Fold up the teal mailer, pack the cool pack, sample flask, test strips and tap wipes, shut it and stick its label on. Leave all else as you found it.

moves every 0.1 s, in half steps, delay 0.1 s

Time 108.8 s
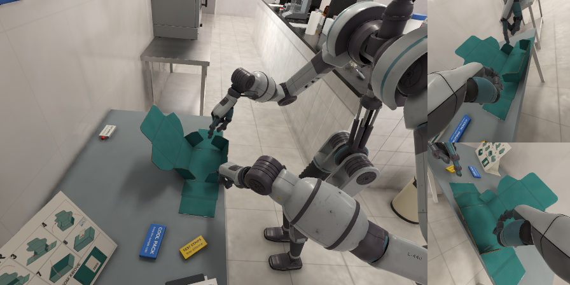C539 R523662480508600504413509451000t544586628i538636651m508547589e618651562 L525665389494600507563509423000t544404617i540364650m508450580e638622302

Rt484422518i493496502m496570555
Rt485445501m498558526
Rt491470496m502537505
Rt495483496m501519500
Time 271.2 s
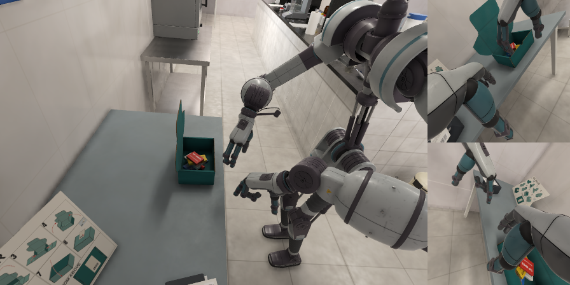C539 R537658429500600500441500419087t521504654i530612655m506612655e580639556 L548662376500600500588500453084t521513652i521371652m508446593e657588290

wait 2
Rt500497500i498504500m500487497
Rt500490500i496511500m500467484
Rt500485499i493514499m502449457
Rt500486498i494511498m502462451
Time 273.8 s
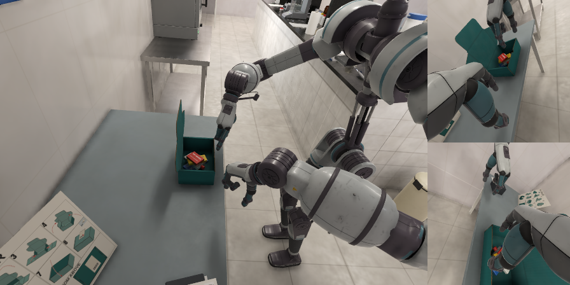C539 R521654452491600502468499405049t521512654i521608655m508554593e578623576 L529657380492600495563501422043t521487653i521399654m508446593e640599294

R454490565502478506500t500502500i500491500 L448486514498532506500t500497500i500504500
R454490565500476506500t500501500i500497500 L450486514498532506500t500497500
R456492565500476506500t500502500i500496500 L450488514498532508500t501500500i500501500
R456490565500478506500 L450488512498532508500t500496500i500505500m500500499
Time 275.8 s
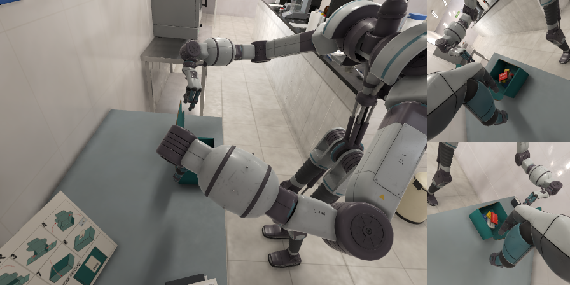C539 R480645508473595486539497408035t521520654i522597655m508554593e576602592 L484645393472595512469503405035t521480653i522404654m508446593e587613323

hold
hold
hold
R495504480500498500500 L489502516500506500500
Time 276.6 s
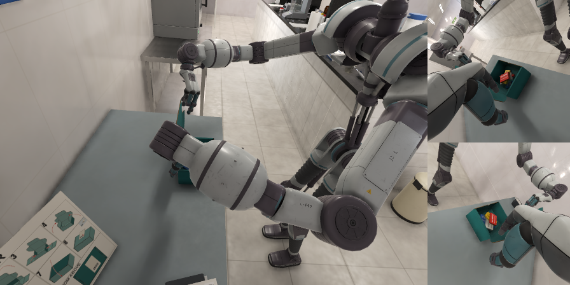C539 R477647501473595486542498409035t521520654i522597655m508554593e572603588 L479646400473595514461502408035t521480653i522404654m508446593e582614328

R486506452500494500500 L480508549500508500500
R490502450 L486506552
R492502448 L490502552
R498504448500502500500 L494504554
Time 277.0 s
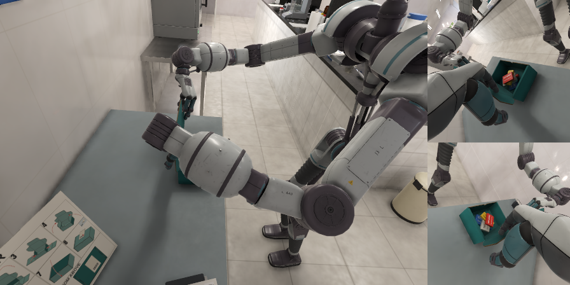C539 R474648490474595485545498411035t521520654i522597655m508554593e566605580 L475648410474595515456502410035t521480653i522404654m508446593e574614336

R502502450500506500500 L500502554500494502500
R507500464498518502500 L507500538500480504500
R513500482498532506500e527504527 L513500518502468504500
R516498495498538508500 L518500507502462506500
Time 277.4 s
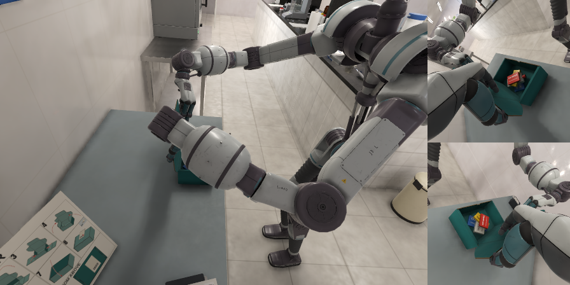C539 R474649482473595487537498407035t521520654i522597655m508554592e564607576 L475648419472595512465501406035t521481653i522404654m508446593e573617340

R518498495498540508500 L518498505502460508500
R516502497498540508500m501501501 L516500505502460510500t501499500
R514500496498540510500 L514500504502462510500
R516502493500540510500t502501499 L516500509502462508500
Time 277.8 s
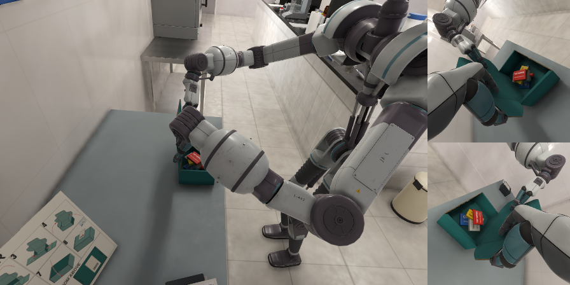C539 R477648481465594495510499401036t520519653i522597655m509555593e571607583 L478648419464593504492501400036t520481653i522404654m508446593e582621334

R516500491500540510500i499500499 L518500511502460508500t502498500
R516500489500540508500 L518502513500460510500
R514500488498540508500 L516502515500462508500i499499500
R513498484492538506500t503501501m499499500 L513498516506462504500t503499500
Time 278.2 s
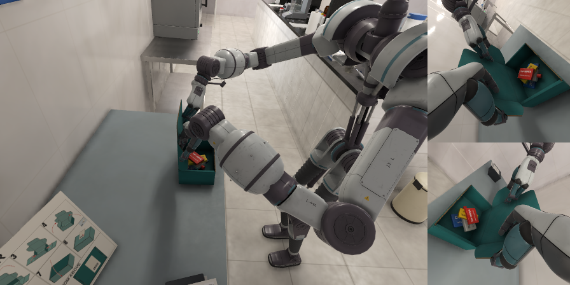C539 R481648480460592506482499402035t520520652i522596654m509555593e577610586 L481648421460591493520501402034t520480653i522405654m508446593e590625332

R513496480486536504500 L511496520514464502500
R513494478482534499500m499500499 L511494522518466501500i499498501
R513494476480532497500t503501500 L511494524520468499500i499497501
R511492470476524499500 L509492528524474499500t502500500
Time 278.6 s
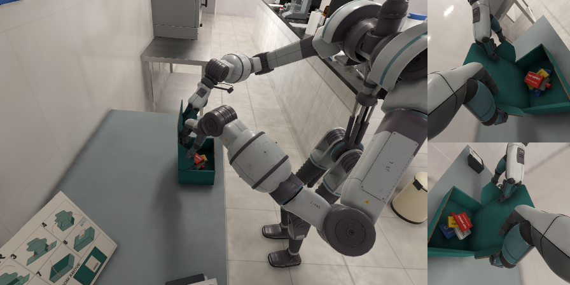C539 R483648476461592507458489410035t521519653i521595654m508554593e581616585 L484647425462592492543511410034t521480653i521405655m508446593e595631334

R507494468476516499500m501500500 L507494532524482499500i499498500
R505496480486510500500i500501501
R500500498498504500500 L502500504
R500502504 L500502496498498500500
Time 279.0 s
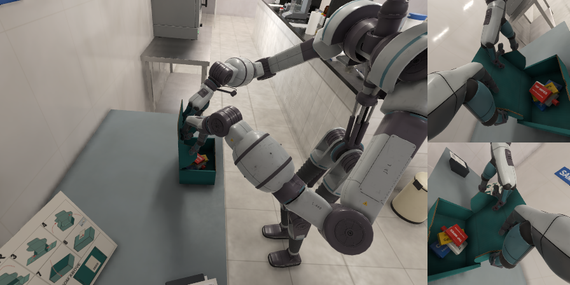C539 R485646471463593499449479417036t522519653i521596655m509555593e585623582 L485646430463593500552521417036t521481653i521404655m508446593e599637338

Rt501502500
Lt502498500i500500499
hold
R500498502t500501500i500497499 L498500498t501499500i500503500
R498488510500500498500t499500500i500494500 L498488490500500498500t500499500i501505500
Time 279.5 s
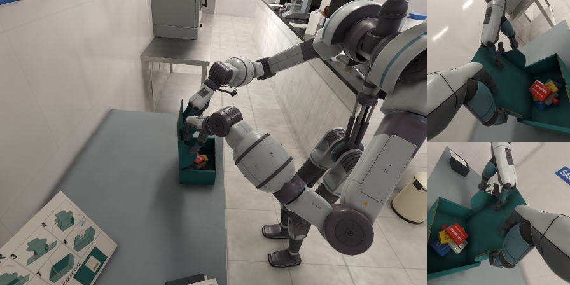C539 R485647472463593500449479416035t522520653i521596655m509555593e585622582 L485646429463593499553520418036t522481653i521403654m508446593e599637338

R497474518 L499472482t499500500
R501460518500500498500i501495500 L501460482500500498500i501505500
R508458512t500504500i500498500 L506458488i500504500
R510454506t501509499i501494499m500500497 L510456492i499500500
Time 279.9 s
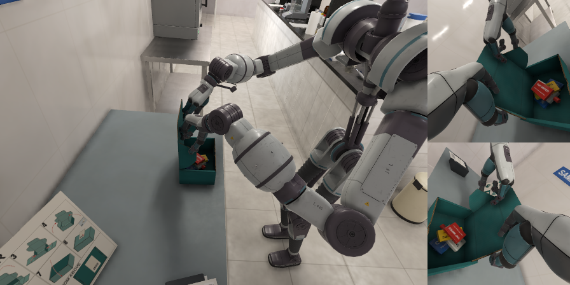C539 R485642474464593500449480416033t521519653i522590655m509554593e584620585 L485642426464593499553520418034t521481653i522408654m508446593e598634336

R510458504502500502500t501512499i501492499m500499496 L510452494t501493500i500503500m500500499
R510478496508496512500t501511499i501491498m500500496 L504426496t501491499i501506499m500500496
R512498486511490524500t500509499i501492499m500500496 L498400500t500499500i500501500m500499500
R513508482515486531500t499498501i499506501m500500503 L490388502500496498500t500499500i500499500m500500502
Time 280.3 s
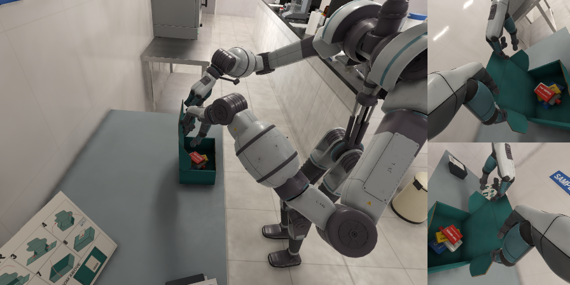C539 R487634475461592501450480416017t522530652i523582654m509554589e583617586 L487631425464593499553520418026t522476653i522412654m508446591e595631334

R513508482515486532500t499495501m500500503 L486400508502492496500t500501501
R511508482515486534500 L476434513504480494500t500495500i500504500m500500499
R513510482517486535500m499500503 L465474519506468490500t500499500i499500500m500499500
R513510484517486535500 L461496523508462488500t500498500
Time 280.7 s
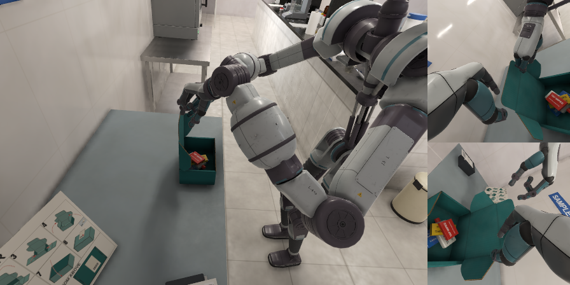C539 R488635472440580506464479409022t521529653i522587655m509554590e587620587 L484611426466594498559520422025t522475653i522412654m508446592e583624337

R513508482515486534500 L459498523508462488500t500499500i500499500m500500501
R511510482515484532500 L461498521506462490500
R511510482515484532500 L463498521506462490500
R511510484515486534500 L463500521506462490500
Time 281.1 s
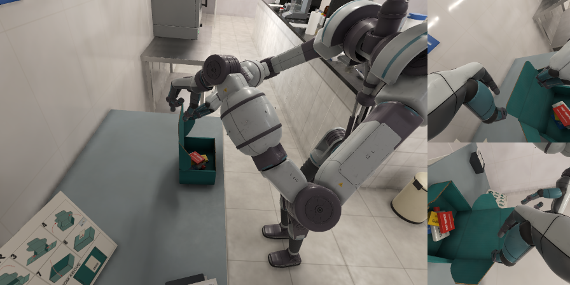C539 R490636468422563507478483404022t521528653i522588655m508554593e591623587 L476610431475597496579518442024t522473653i522412654m509445593e575625348

R511512484515486534500 L463502519506460490500
R511512484517486533500 L465502517506460490500
R509512484517486533500 L465500517506462490500
R507512480515486534500 L465502517506462490500
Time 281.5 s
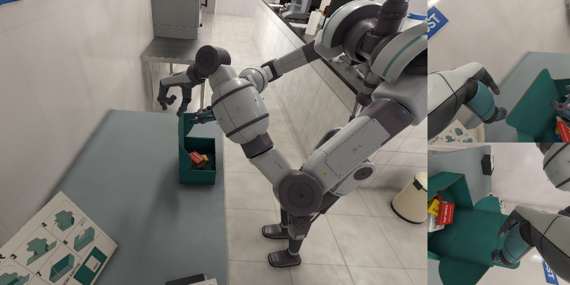C539 R491638465409542504491491401022t521528653i522588655m508554593e596627587 L469610435484599496593514466023t522473653i522412654m509446593e567625359

R497514474513486530500 L467504519506462490500
R469520455509492520500 L469514527506464490500
R444522438 L473528537506470492500
R456518451 L480558555502482496500
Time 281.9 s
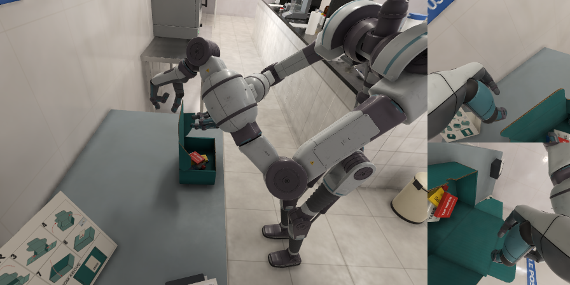C539 R489640459402522500500500400022t521528653i522588655m508554593e598632582 L463610439493600499599507493023t522473653i522412654m509446593e561623371

R481508479500498500500 L488572564
L496550550
L503518524500500502500
hold
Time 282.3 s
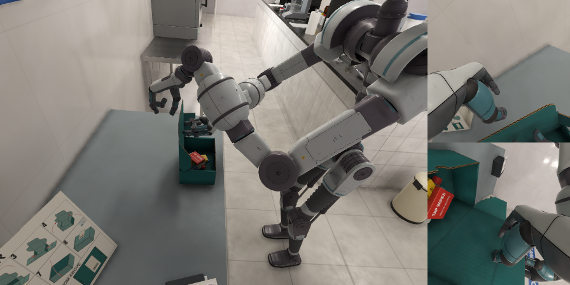C539 R483642452402521499501500400022t521528653i522588655m508554593e594635576 L460622450496600500600504501023t522473653i522412654m509446593e561627381

hold
hold
hold
L498500502
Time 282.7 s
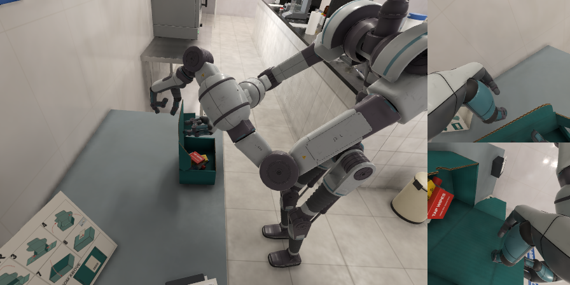C539 R484642452402521499501500400022t521528653i522588655m508554593e594635576 L460622450495600500600505501023t522472653i522412654m509446593e561627381

R500498502 L498502500
hold
hold
hold
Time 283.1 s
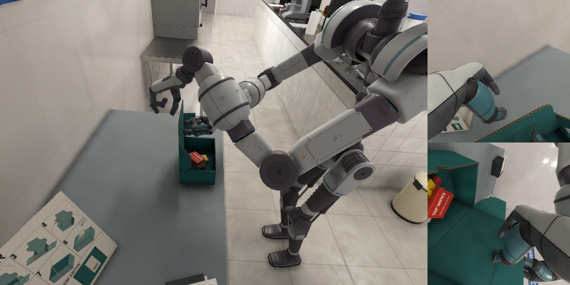C539 R484642453402521499501500400022t521528653i522588655m508554593e594635576 L460622450495600500600505501023t522472653i522412654m509446593e561627381

hold
R496500502 L512498502
R494502502500500502500 L524498501
R492502502 L530500501500498500500
